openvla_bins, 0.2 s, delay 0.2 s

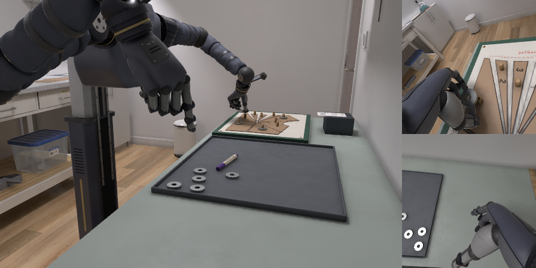R -60 -45 589, -8 67 74, 74 53 -41, 72, tips 15 -12 123, 15 106 124, 6 44 75, -10 40 66, -21 39 60. L 197 -103 1617, 15 94 32, 40 24 -88, 20, tips 17 -22 106, 17 -70 108, 7 -45 65, -10 -42 57, -22 -41 53. Base. Camera 363, 0 -97 -26

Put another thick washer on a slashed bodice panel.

128 128 128 128 128 128 191 128 128 128 128 128 128 128 128 128 128 128 128 128 128 128 132 131 129 128 128 128 12 128 128 128 128 128 128 128 128 128 128 128 128 128 128 128 128 128 128
